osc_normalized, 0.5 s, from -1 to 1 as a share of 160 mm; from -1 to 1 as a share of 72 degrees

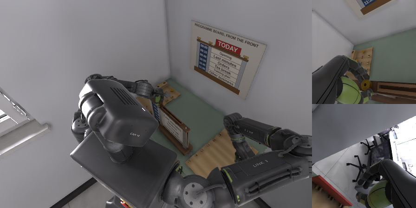R 334 -331 139, -38 5 -92, -32 -95 8, 13, tips 15 33 124, 24 61 125, 6 60 125, -10 40 66, -21 39 60. L 426 152 249, 0 0 -100, -98 -21 0, 19, tips 16 -31 124, 23 -64 125, 6 -65 124, -9 -40 63, -21 -39 57. Base. Camera -80 -245 939, 52 44 -73, 53 -84 -12

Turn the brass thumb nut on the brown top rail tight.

[0.000, 0.005, 0.002, 0.000, 0.000, 0.000, 0.73, 0.000, 0.000, 0.000, 0.000, 0.000, 0.000, 0.000, 0.000, 0.000, 0.000, 0.000, 0.000, 0.000, 0.000, 0.000, 0.007, 0.015, -0.005, -0.001, 0.000, -0.740, 0.91, -0.005, -0.012, -0.002, -0.002, 0.008, 0.003, 0.000, 0.011, 0.002, -0.006, 0.000, -0.024, -0.002, -0.005, -0.023, 0.000, 0.000, 0.000]
